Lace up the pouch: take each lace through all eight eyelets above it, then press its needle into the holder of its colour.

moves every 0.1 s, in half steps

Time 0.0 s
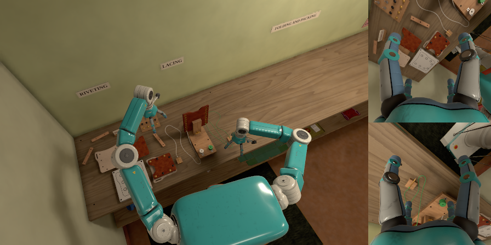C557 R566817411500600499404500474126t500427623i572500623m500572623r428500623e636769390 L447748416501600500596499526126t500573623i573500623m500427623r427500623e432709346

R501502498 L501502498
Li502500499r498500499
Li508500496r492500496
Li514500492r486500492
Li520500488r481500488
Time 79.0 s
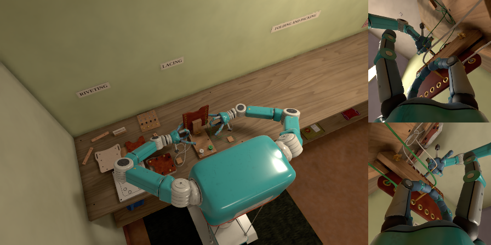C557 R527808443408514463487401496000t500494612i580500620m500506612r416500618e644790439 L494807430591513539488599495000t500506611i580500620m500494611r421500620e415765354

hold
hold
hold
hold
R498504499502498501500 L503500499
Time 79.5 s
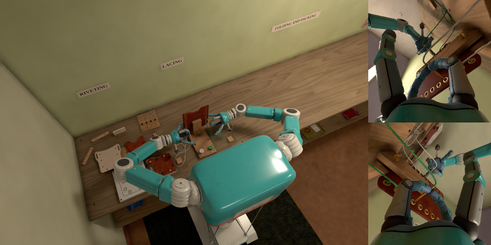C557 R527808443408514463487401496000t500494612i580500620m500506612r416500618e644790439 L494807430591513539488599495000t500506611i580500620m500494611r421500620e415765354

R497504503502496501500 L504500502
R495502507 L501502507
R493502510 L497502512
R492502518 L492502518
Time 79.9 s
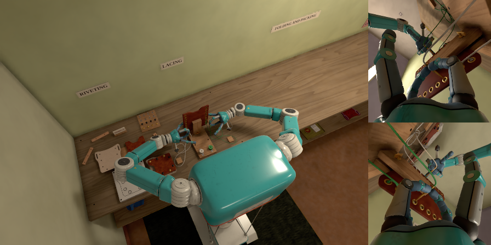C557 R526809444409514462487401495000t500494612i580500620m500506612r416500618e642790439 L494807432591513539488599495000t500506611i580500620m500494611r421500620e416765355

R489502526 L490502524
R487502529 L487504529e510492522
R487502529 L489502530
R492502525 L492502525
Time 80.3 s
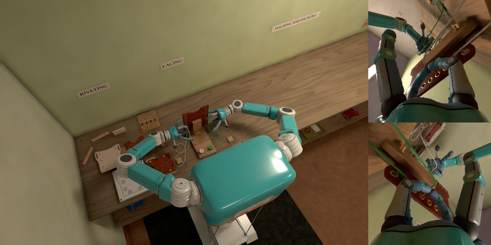C557 R523809451409514462487401495000t500494612i580500620m500506612r416500618e637790441 L492807438591513538488599495000t500506611i580500620m500493611r421500620e418764360

R494502515 L493502517
R498502506
hold
R500502500
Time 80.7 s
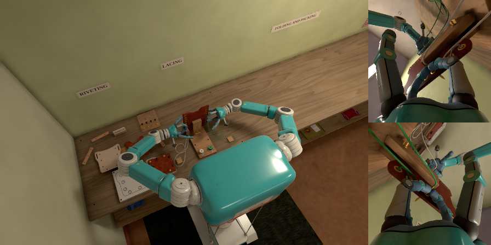C557 R522809453409514462487401495000t500494612i580500620m500506612r416500618e635790442 L491807440591513538488599495000t500506611i580500620m500493611r421500620e419765361

hold
hold
Rt500503498m500495497r498500499 Lt500497498m500503498
Rt500501499m500498499r499500500 Lt500499499m500501499
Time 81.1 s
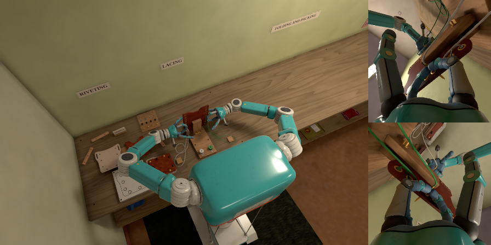C557 R522809453409514462487401495000t500494612i580500620m500506612r415500618e635790442 L491807440591513539488599495000t500506611i580500620m500493611r421500620e419765361

Rt500499500m500501500 Lt500501500m500499500
Rt500498500m500502500r501500500 Lt500503500m500498500
Rt500496500m500504500 Lt500504500m500496500
Rt500495500m500505500 Lt500506500i503500498m500494500r497500498
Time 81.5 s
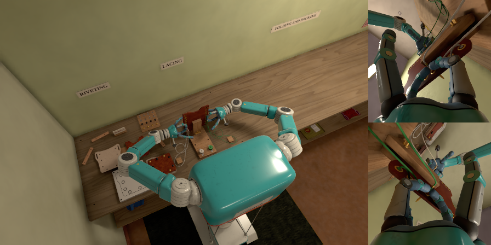C557 R522809453409514462487401495004t500491612i580500620m500509612r419500620e635790442 L491807440591513539488599495005t500509611i580500620m500491611r421500620e419765361

Rt500492500i508500496m500508500r495500497 Lt500507500i509500495m500493500r491500495
Ri510500494m500507499r489500493 Li510500494m500494500r487500492
Ri511500493m500504499r491500494 Li510500494r488500492
Ri510500493r489500492 Li509500493r492500494
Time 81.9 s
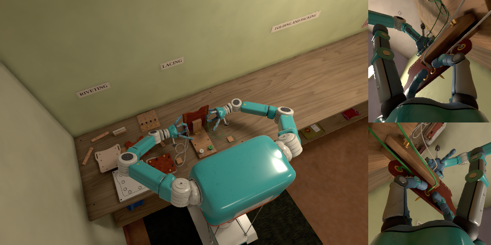C557 R522809453409514462487401495017t500485612i590500614m500515611r412500615e635790442 L491807440591513539488599495017t500515611i591500613m500485611r408500612e419765361

R503500499 L498500499r495500496
R511500500i505500496r494500495 L490500493i503500497
R522498505 L481498489i502500498r498500498
R528498510r497500497 L475498487502498501500i502500498
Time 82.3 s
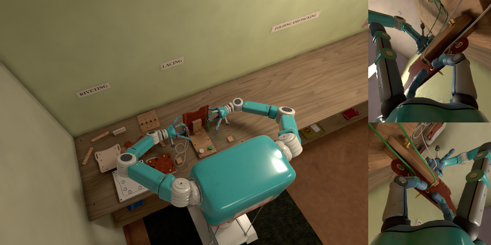C557 R525808454409514462487401495017t500484612i596500609m500515611r406500611e637790442 L488807439591513539488599495018t500515611i592500612m500484611r405500609e418764360

R527500514r497500497 L472500490
R516502524r497500497 L472500505i504500496
R504502530 L476502520
R494502528 L484504526
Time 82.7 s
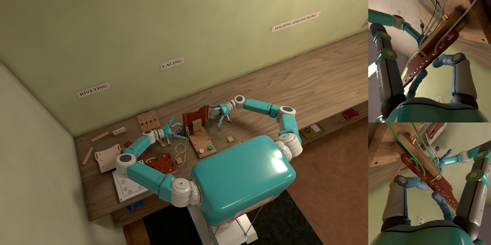C557 R528808460409514462487401495017t500484612i596500609m500515611r407500611e638789442 L482807441591513540487599496018t500515611i592500612m500484611r404500608e417763359

R490504522 L492504523
R491502511 L497502512
R497502501 L501502503
hold
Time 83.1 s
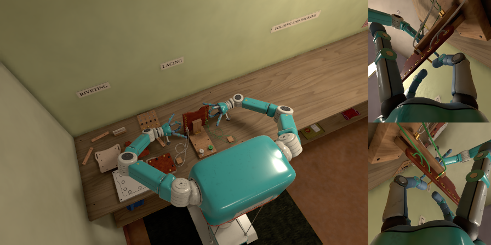C557 R526809462409514462487401495017t500484612i596500609m500515611r406500611e634789443 L481807444591513539487599496018t500515611i592500612m500484611r404500608e419764362

hold
R491502496500492500500 L509502504500506500500
R479502493500484500500 L517502507499514502500
R473500493500482500500 L521502511499518502500
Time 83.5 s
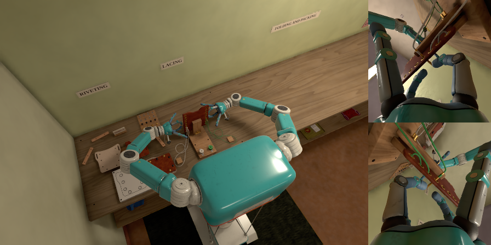C557 R524809461412513455488401494017t500484612i596500609m500515611r406500611e630789444 L484807445593514533486599496018t500515611i592500612m500484611r404500608e421764365

R475502492501482498500 L523502512500518500500
R480502491501484498500 L522502510500516500500
R483500493500488500500 L517500507500512500500
R490500493500492500500 L511500505500508500500
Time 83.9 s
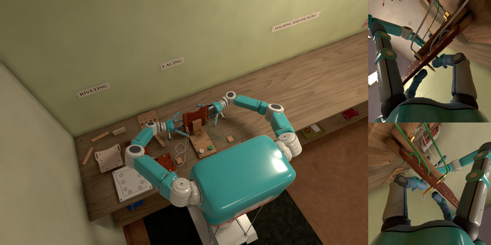C557 R519809460417514446488401493017t500484612i596500609m500515611r406500611e621788446 L488807447596514523486599497018t500515611i592500612m500484611r404500608e426765372

R495502496500496500500 L506502501500504500500
hold
hold
Rt500505499m500496500 Lt500496500m500504500
Rm500495500 Lt500495500m500505500
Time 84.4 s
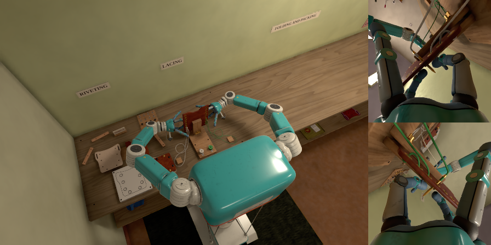C557 R519809459418514445488401493016t500485612i596500609m500515611r406500611e620788446 L488807447597514522486599497017t500515611i592500612m500485611r404500608e427765373

Rt500505500m500495500 Lm500505500
Rt500505500m500495500 Lt500496500m500505500
Rt500504500m500495500 Lt500496500m500505500
Rt500505500m500495500 Lt500496500m500505500
